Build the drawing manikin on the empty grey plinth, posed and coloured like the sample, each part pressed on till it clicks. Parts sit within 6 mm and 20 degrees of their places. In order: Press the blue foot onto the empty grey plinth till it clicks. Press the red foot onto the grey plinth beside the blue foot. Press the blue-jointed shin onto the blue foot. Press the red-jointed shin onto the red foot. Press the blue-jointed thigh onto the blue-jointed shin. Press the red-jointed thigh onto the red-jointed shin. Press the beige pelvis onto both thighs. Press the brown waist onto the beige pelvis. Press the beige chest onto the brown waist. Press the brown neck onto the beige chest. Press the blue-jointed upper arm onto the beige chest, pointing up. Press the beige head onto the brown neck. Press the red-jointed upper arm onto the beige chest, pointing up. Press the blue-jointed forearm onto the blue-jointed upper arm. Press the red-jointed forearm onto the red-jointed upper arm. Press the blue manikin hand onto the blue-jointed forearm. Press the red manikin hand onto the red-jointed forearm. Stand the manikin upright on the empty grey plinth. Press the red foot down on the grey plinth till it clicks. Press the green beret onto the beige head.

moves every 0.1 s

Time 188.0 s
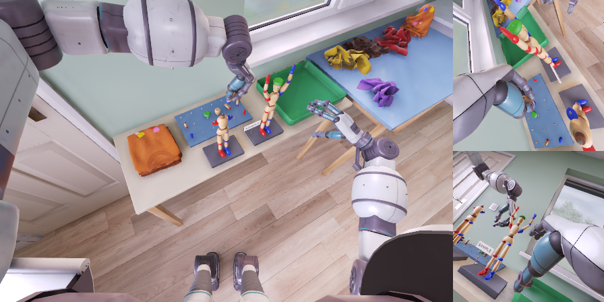C562 R595651363435550557462413533119t521486652i530630654m506630654e602647224 L509634381456590496430464438003t523452652i534429654m508429653e407546334

L498479455t500481492i498510496m500510495e487489496
L498481468t500482493m500509496e491489497
L498485479t499483493i498509496
L499486488499499501500
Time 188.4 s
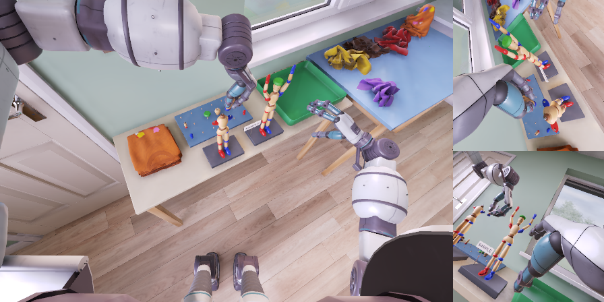C562 R595651362435550557462414533119t521486652i530630654m506630654e602647223 L508625363456590496430463439003t523453652i534429654m508429653e402541332

L499486492
L500488490t500481492i498510496m500510495
L500493489t500479492i498511496m500511495
L500497493500500500500
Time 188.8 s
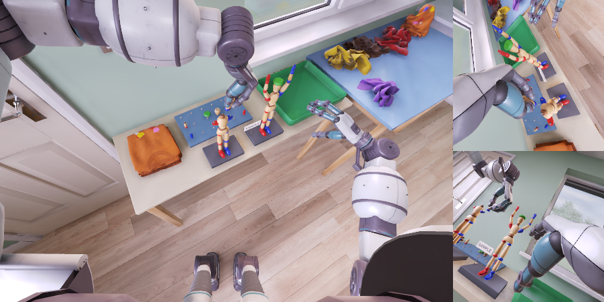C562 R595651362435550557462414533119t521486652i530630654m506630654e602647223 L508620359456590495431463438003t523452652i534429653m508429653e401539332

Lt500478491i497511496
Lt500479491
Lt499480492
hold
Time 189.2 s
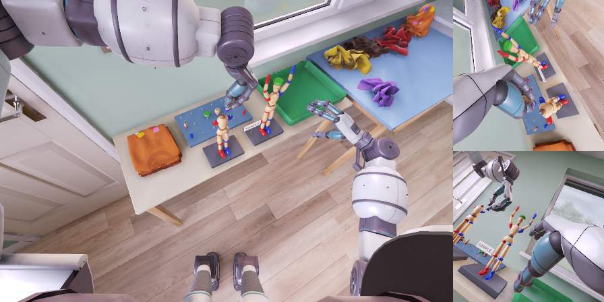C562 R595651362435550557462414533119t521486652i530630654m506630654e602647223 L508620359456590496431463438003t523452652i534429654m508429653e401539332

hold
L500500499
L501500498499501499500
L503501498498502498500t499481492i498510496m500510495
L504501497497503497500
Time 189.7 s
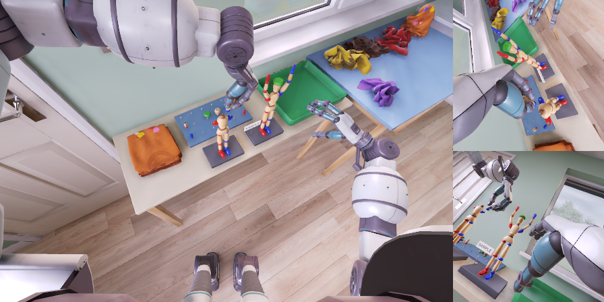C562 R595651362435550557462414533119t521486652i530630654m506630654e602647223 L508620358457590495429463440003t523453652i534429654m508429653e401539331

L504501497497504497500
L503501497496505497500
L503502497496505497500
L502503498496504497500t499479492i498511496m499511495
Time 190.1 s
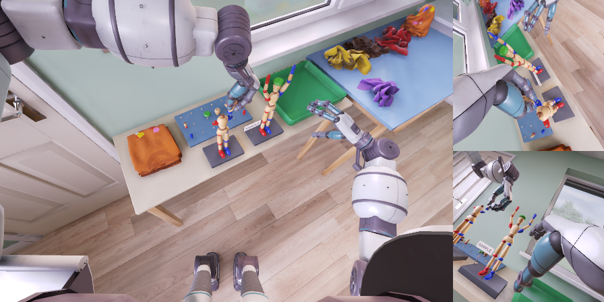C562 R595651362435550557462414533119t521486652i530630654m506630654e602647223 L510621357460592493424463446003t523453652i534429654m509429653e400541331

L502504498497503497500
L501504499
L500504499
L500503500
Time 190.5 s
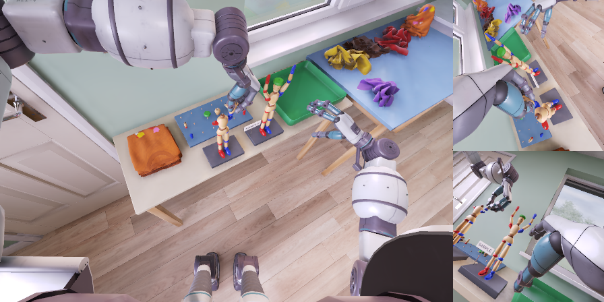C562 R595651362435550557462414533119t521486652i530630654m506630654e602647223 L510622356463592492422464449003t522452652i534430653m508429653e399543330

L500503500t499481492i497509496m500510495
L500503500
L500504500
L500505500t499479491i498511496m500511495
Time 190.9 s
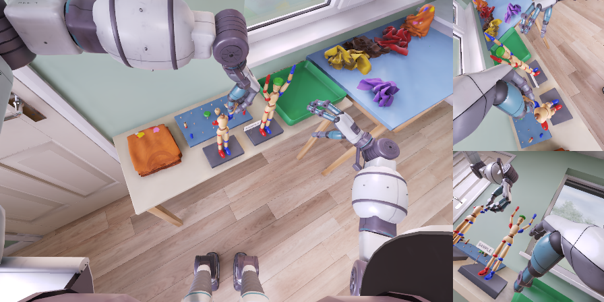C562 R595651362435550557462414533119t521486652i530630654m506630654e602647223 L510623356463592492422464449003t522453652i533429653m508429653e399543330

L500507500t499477491i498512496m500512495
L499500500t500475489m500513494
Lt500475490
hold
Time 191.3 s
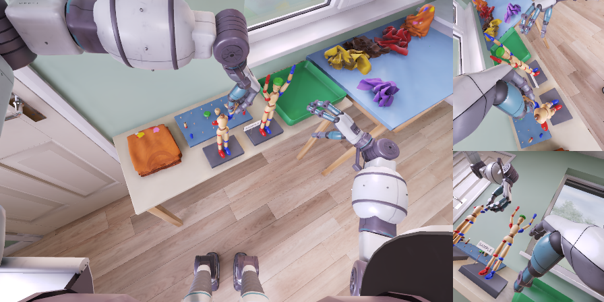C562 R595651362435550557462414533119t521486652i530630654m506630654e601647223 L510623356463592492422464449003t522453652i534430654m509428653e399544330

hold
hold
hold
L500496500t499480492i497510496m499511495
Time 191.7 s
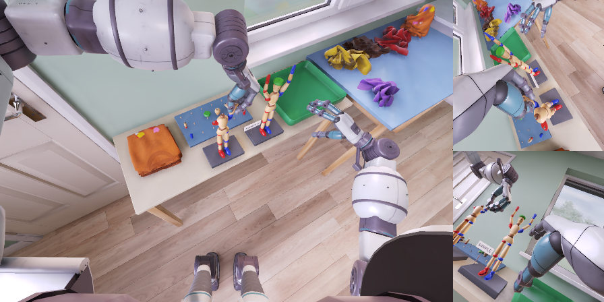C562 R595651362435550557462414533119t521486652i530630654m506630654e602647223 L510623356463592492422464449003t522453652i534430654m509428653e399544330

L499493501t499482493i497509497m499510496
L498492503503497503500t499483494i498508497m499509496
L497495504506493505500t499484494i498508497
L497497504506492506500
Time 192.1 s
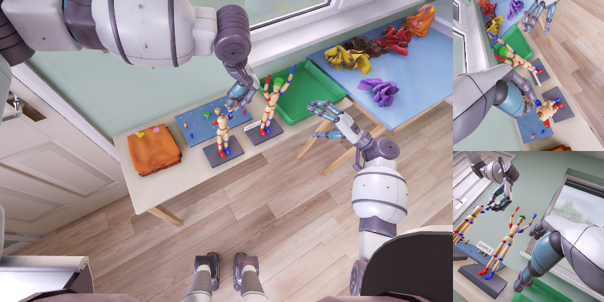C562 R595651362435550557462414533119t521486652i530630654m506630654e602647223 L510620357460591494425463444004t522453652i534430654m508428654e400541331

L497499505505494505500t498485494i498507497
L498499504503496503500
hold
Lt499482493i498509497m500510495
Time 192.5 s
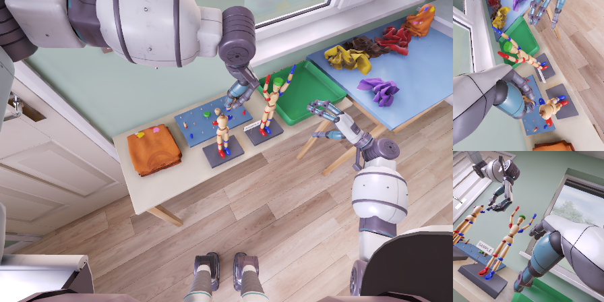C562 R595651362435550557462414533119t521486652i530630654m506630654e601647223 L508620359456590495431463438004t522453652i534430653m508428653e402540332

Lt499480492m500511495
Lt500479492i498510497
Li498510496
Lt499480492
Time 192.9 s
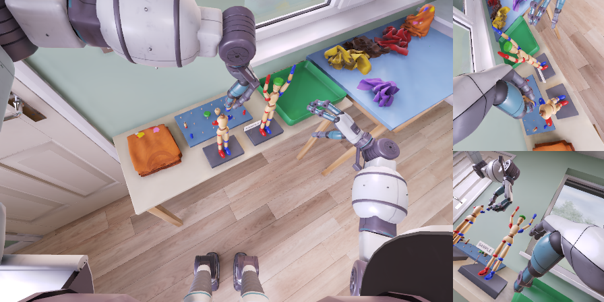C562 R595651362435550557462414533119t521486652i530630654m506630654e602647223 L508620359456590495431463438003t522453652i534430654m509428653e402540332

Lt499481492i497508496m499510495
Lt499483493i498507497
L501501498499502499500
L501501497498503498500t499480492i498510496m500511495
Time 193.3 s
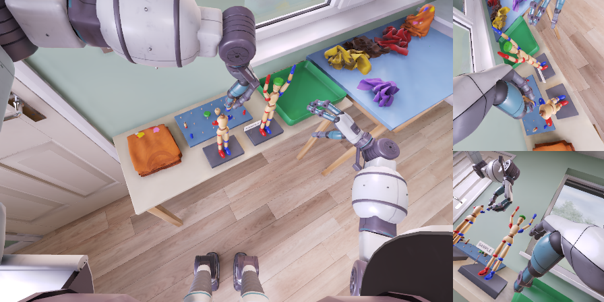C562 R595651362435550557462414533119t521486652i530630654m506630654e602647223 L508620359456590495431463438003t522453652i534430653m508429653e402540332

L502501496498503497500t500478491i497511496m500512494
L502501497497504497500t500477491
L502502496496505496500
L502502497496505496500
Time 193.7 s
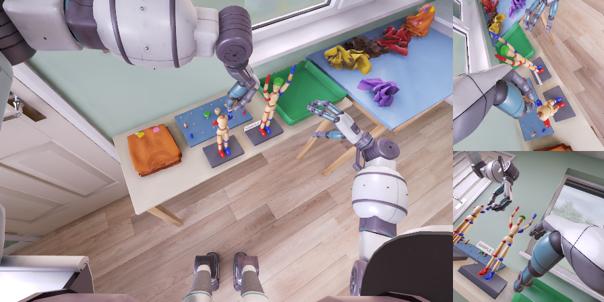C562 R595651362435550557462414533119t521486652i530630654m506630654e602647223 L510620357460591494425464445003t522453652i533430654m508429653e400542331

L501502497496504496500t500478492
L501503498497504497500t499479492m500511495
L501503498
L501503499t499481492i498510496m500510495
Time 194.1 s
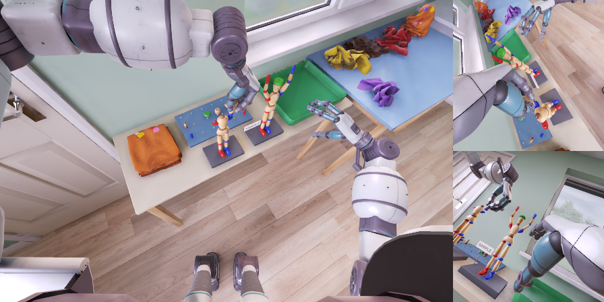C562 R595651362435550557462414533119t521486652i530630654m506630654e602647223 L510622356463593492421465450003t522453652i533430654m508429653e398544330

L500503500t499482493i498509497m500510496
L500503500t499483493e501498500
L500503500
L500502500
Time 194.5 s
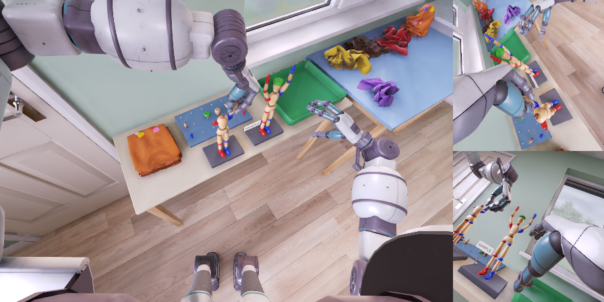C562 R595651362435550557462414533119t521486652i530630654m506630654e601647223 L510623356463593492421465450004t522453652i533429654m508428654e398543330

L500505500t499484494i498508497m500509496
L500505501
L500505500
L500504500
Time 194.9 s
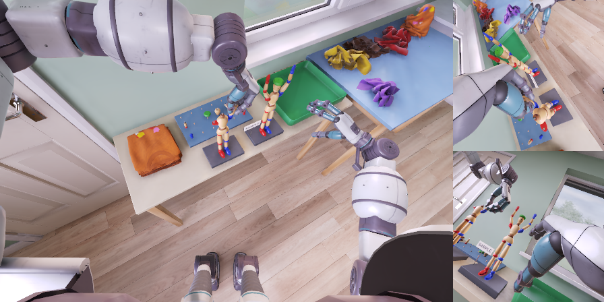C562 R595651362435550557462414533119t521486652i530630654m506630654e601647223 L510625356463593492421465450004t522453652i533430654m508428653e398545330

L500503500
hold
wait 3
L499503499
L499505499
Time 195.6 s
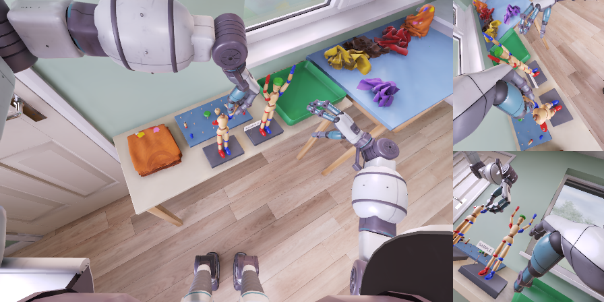C562 R595651363435550557462414533119t521486652i530630654m506630654e601647224 L511625356463593492421465450004t522453652i533430654m508428653e398545330

L499507500
L499508500
L499510500
L499511500
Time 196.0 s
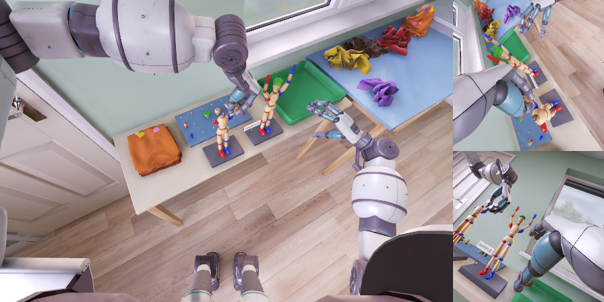C562 R595651363435550557462414533119t521486652i530630654m506630654e601647224 L511625357464593493421465450004t521453652i533430654m508429653e399545331

L498511500t502481493
L497509499
L497506499
L496503499
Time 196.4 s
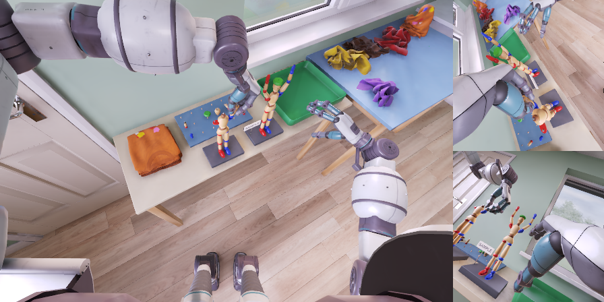C562 R595652363435550557462414533119t521486652i530630654m506630654e601647224 L511626357463593493421465450004t522454652i533430654m508429653e399546331

L496502499
L497502499
L498502500
hold
hold
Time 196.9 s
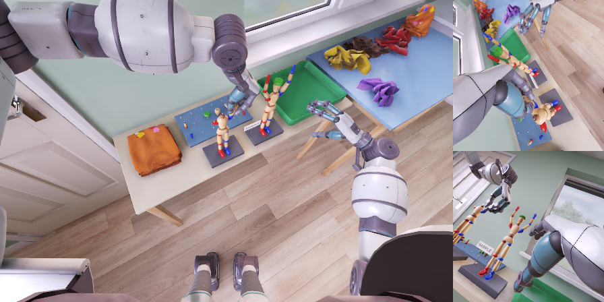C562 R595651363435550557462414533119t521486652i530630654m506630654e601647224 L510625356464593493421465450004t522453652i533430654m508429653e398545330

L500500500
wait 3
Lt502483494m500508496
Lt501492497i499504498m500504498
Lt499500500i500499500m500501500
Lt500501500m500499500
hold
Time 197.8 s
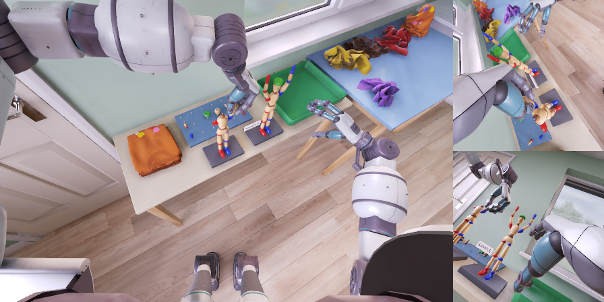C562 R595651363435550557462414533119t521486652i530630654m506630654e602647224 L511625356463593492421465450008t522456652i533428654m508427654e398545330

Lt500500499i500499500m500499500
Lt500501500i500498500m500499500
Lt500504500i500496500m500496500
Li500496500m500496500
hold
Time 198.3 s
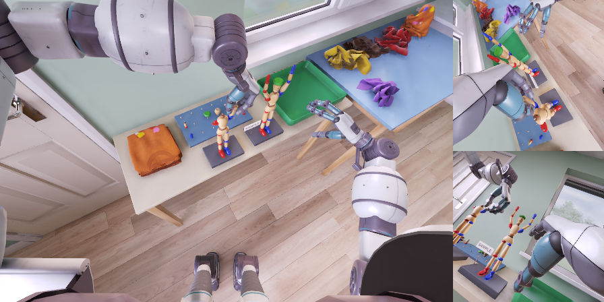C562 R595651363435550557462414533119t521486652i530630654m506630654e602647223 L511625356463593492421465450016t522459652i533424654m508423654e398545330

Lt500502500i500498500
L501498500t500502501
L503494500t500502501i500499501
L506486501t500502501i500499501m501499501
L509478502
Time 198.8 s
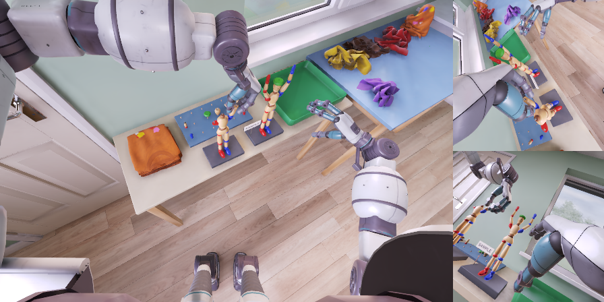C562 R595651362435550557462414533119t521486652i530630654m506630654e602647223 L512622356463593492421465450020t521462653i533422655m509422654e399544330

L508477504500499500500m500499500
L505483506500498499500
L499495515500495498500
L495507525501491495500e494505497
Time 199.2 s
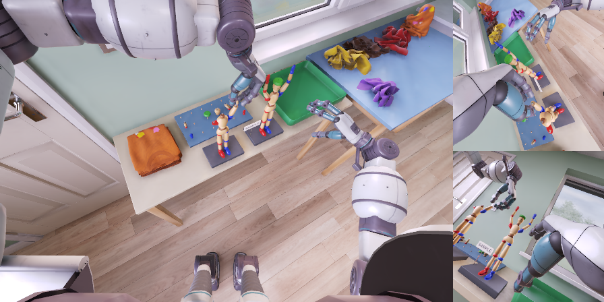C562 R595651363435550557462414533119t521486652i530630654m506630654e601647224 L514615359465593491422466447021t521463653i533422655m509421654e400542331

L491519534502486493500
L488528540503484492500
L485535540504482492500
L482540538504482493500
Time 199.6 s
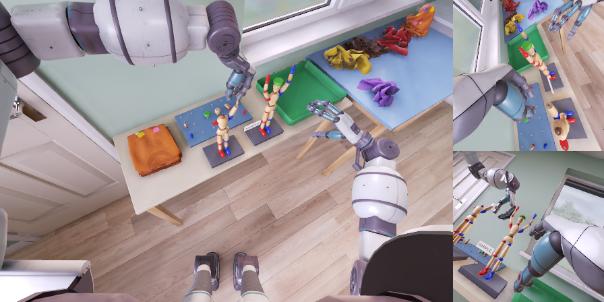C562 R595651362435550557462414533119t521486652i530630654m506630654e602647223 L510625374477596488432475431021t521463653i533422655m509421654e397549329

L480543535505482493500e488527490
L479545533506482493500e489527489
L478546531506482493500e491529488
L478545531506482494500e493531488
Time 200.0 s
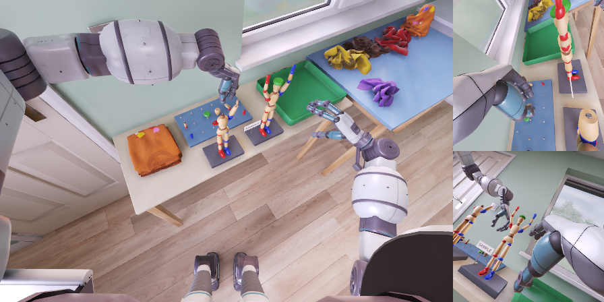C562 R595651362435550557462414533119t521486652i530630654m506630654e602647223 L502643388489599489450485415021t521463653i533422655m509421654e393560325

L478545530507482495500e497532489
L480546530507481495500e500533490
L481543529507482496500e503532491
L484541526507484496500e507531492
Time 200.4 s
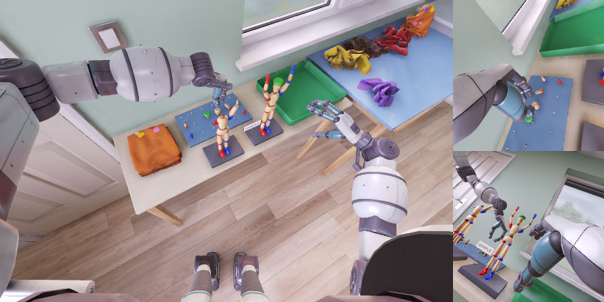C562 R595651362435550557462414533119t521486652i530630654m506630654e602647223 L494661401498600495473494404021t521463653i533422655m509421654e393572321

L488534520506488497500e507525494
L493523513504492498500
L497514506503496500500
hold
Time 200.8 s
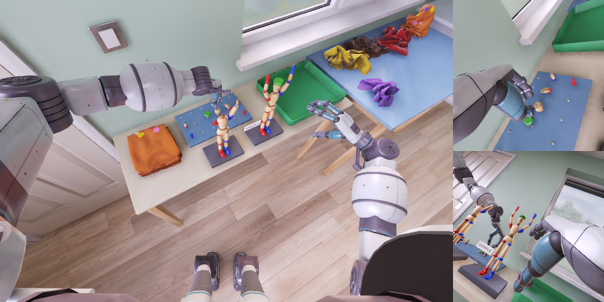C562 R595651362435550557462414533119t521486652i530630654m506630654e602647223 L491671407501600499485500401021t521463653i533422655m509421654e396580319

hold
hold
hold
L502503499500499500500t500502500i500498500m500499500
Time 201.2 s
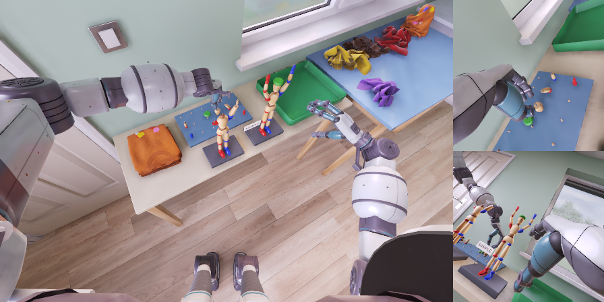C562 R595651362435550557462414533119t521486652i530630654m506630654e602647223 L491672407500600501485501401021t521463653i533422655m509421654e396580319

L504507500500498500500t500505500i500495500m500495500
L505514500500498500500t500507500i500493500m500494500
L504519500500498500500t500505500
L502520499
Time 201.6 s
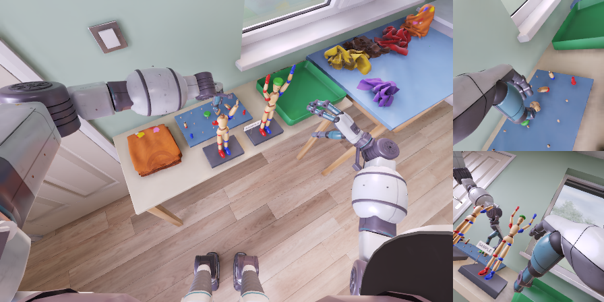C562 R595651362435550557462414533119t521486652i530630654m506630654e601647223 L492677407500600500488500401034t521469653i533415655m509415654e398584319

L501518500500499500500
L500513500e505505500
L500511500e503503500
L500507500
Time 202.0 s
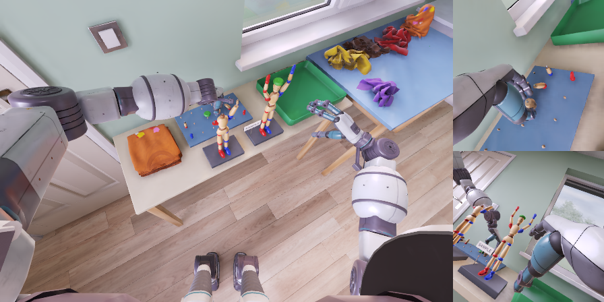C562 R595651363435550557462414533119t521486652i530630654m506630654e602647223 L493683407500600500489500401035t521469653i533414655m509415654e401587319

L500505500
L500501500
hold
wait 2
Lt500495500i500504500m500503500
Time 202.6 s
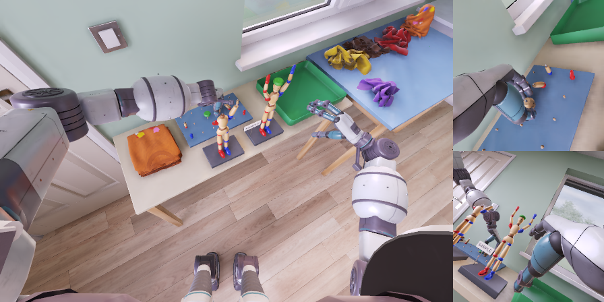C562 R595651362435550557462414533119t521486652i530630654m506630654e602647223 L493684407500600500489500401035t521469653i533414655m509415654e401587319

Lt500493500i500506500m500505500
Li500506500
Lt500495500i500506500m500505500
Lt500496500i500506500m500505500
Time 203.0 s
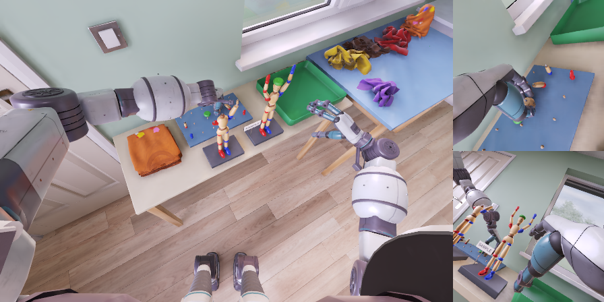C562 R595651362435550557462414533119t521486652i530630654m506630654e602647223 L493684406500600500489500401023t521463653i533420655m509419654e401587319

Lt500501500i500506500m501500500
Lt500496499i500502499m500501499
Lt501488497i499504498m500504498
Lt502485496i499505498m499506498
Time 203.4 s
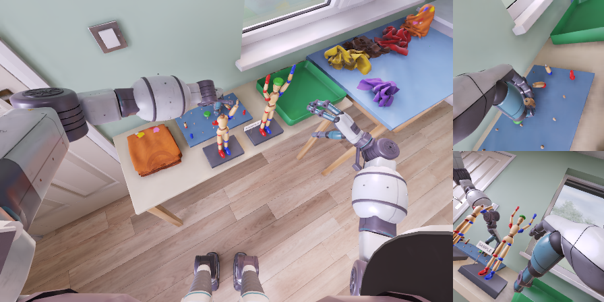C562 R595651362435550557462414533119t521486652i530630654m506630654e602647223 L493684406500600500489500401019t521462653i534424655m509421654e401587319

Li499506498
Lt501487496i499507498m500507498
Li499508498
L500497500t501487497
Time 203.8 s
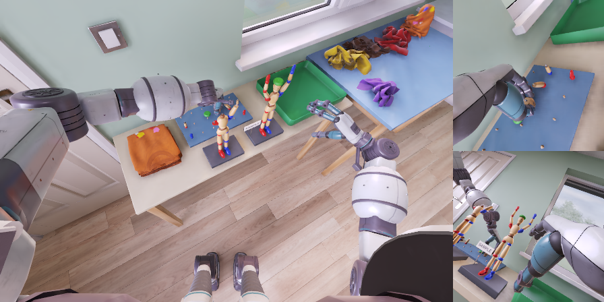C562 R595651362435550557462414533119t521486652i530630654m506630654e602647223 L493684406500600500489500401018t521461653i534424655m509422654e401587319

L500492500t501486496
L499481498
L497470495t502485495e487484501
L495460490i498508497m499507497e481479499
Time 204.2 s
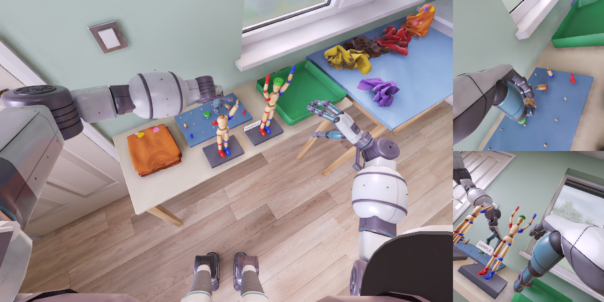C562 R595651362435550557462414533119t521486652i530630654m506630654e601647223 L492677405500600501489501401018t521461653i534424655m509422654e398584319

L494453482t502483495i498509497m499508497e476476497
L493450475t502482495i498510497m500509497e473476494
L494449471e473476493
L497450469499501500500e476477493
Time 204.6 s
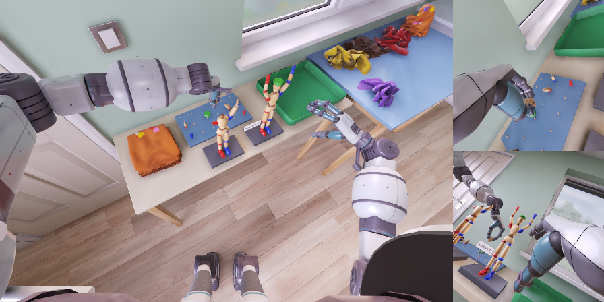C562 R595651362435550557462413533119t521486652i530630654m506630654e602647223 L490657397501600501489501401017t521461653i534424655m509422655e387575317

L501451467499502500500e479478494
L504453465e483479495
L506455462499502500500e486480496
L508456461499502500500e489481497
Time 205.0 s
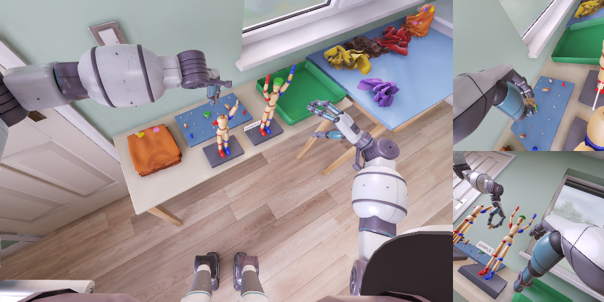C562 R595651362435550557462413533119t521486652i530630654m506630654e602647223 L490640384501600501487502401017t521461653i534424655m509422655e380567314

L509458460499503501500e492482499
L510459459e495483501
L511461457498502501500e497484502
L511465457498502500500e499487503
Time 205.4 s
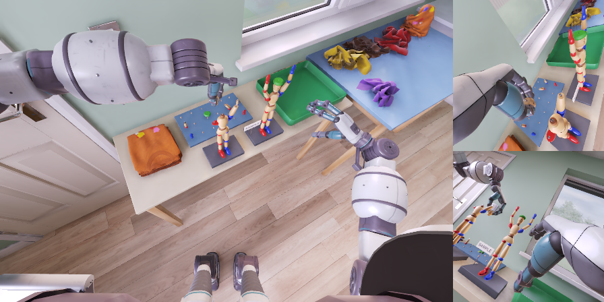C562 R595651362435550557462414533119t521486652i530630654m506630654e601647223 L494621366501600501484502401017t521461653i534424655m509422655e377560314

L511470460499502500500e501489504
L509480467e503493505
L507489478
L504498488
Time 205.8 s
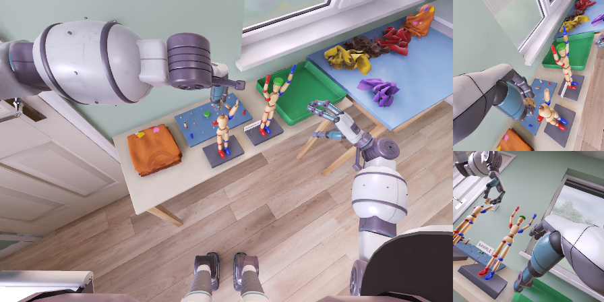C562 R595651362435550557462413533119t521486652i530630654m506630654e602647224 L498612352501600502482502402017t521461653i534424655m509422655e377557315

hold
hold
hold
hold
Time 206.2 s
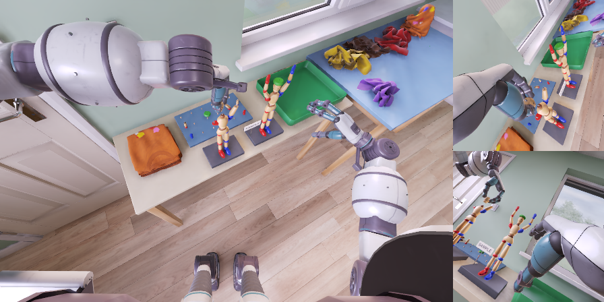C562 R595651362435550557462414533119t521486652i530630654m506630654e602647223 L498612351501600501482501402017t521461653i534424655m509422655e377557315

hold
L501500500
L503500500501499500500
L504501499501497501500
L505502499502496501500
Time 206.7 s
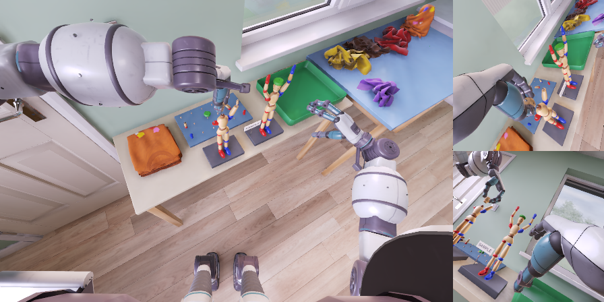C562 R595651362435550557462414533119t521486652i530630654m506630654e602647223 L499612351500600502485502401017t521461653i534424655m509422655e379558316

L505502499502496501500
L505503499502497501500
L503504500
L501505500501499501500
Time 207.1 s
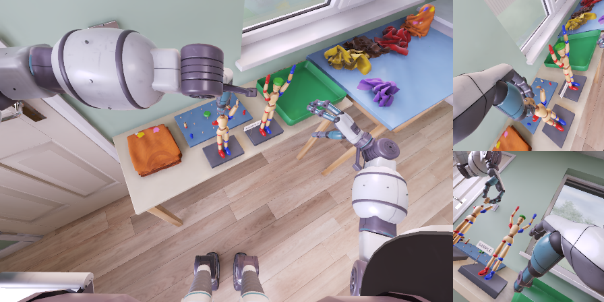C562 R595651362435550557462414533119t521486652i530630654m506630654e601647223 L501614351499600504488504401017t521461653i534424655m509422655e382559318

L500504500
L500503500
L500503500
L500503500
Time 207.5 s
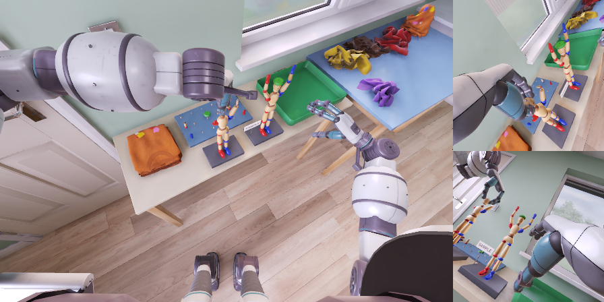C562 R595651362435550557462414533119t521486652i530630654m506630654e602647223 L501615351499600504489504401017t521461653i534424655m509422655e383560318

L500503500
L500503500
L500504500t503482495m499509496
L500505499
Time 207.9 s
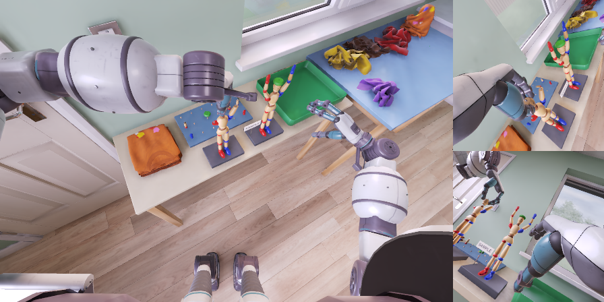C562 R595651362435550557462414533119t521486652i530630654m506630654e602647223 L501617351499600504489504401017t522461653i534424655m509422654e383561318

L500506499
L500505500
L500503500
hold
hold
